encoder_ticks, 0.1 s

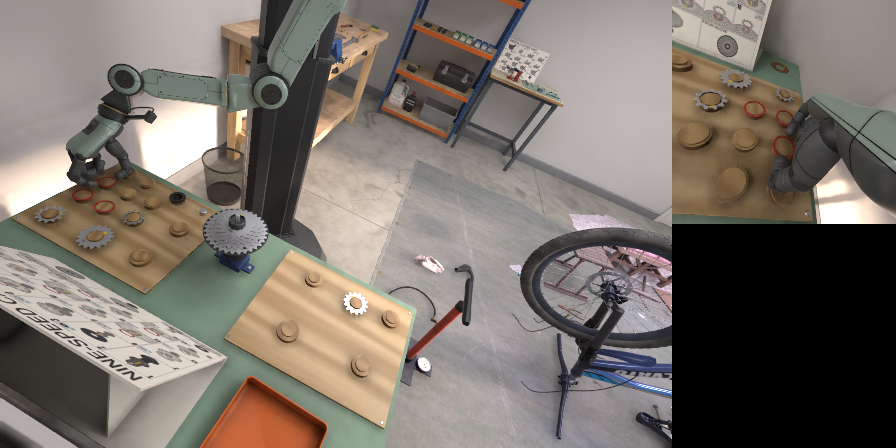R joints 98 15 76 32 -66 -37, 126 -561 7, 19 7 -98, 44 -90 2, 25, tips 22 26 129, 22 86 130, 8 53 90, -13 48 80. Torso joints 755. Base. Camera 900 -448 637, -56 48 -68, 43 87 26
3165,2214,2915,2407,1298,1627,25,22,26,129,22,86,130,8,53,90,-13,48,80,755,0,0,2048

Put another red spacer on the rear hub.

3166,2213,2913,2410,1299,1624,24,22,27,129,22,85,130,7,52,89,-14,48,80,754,0,0,2048
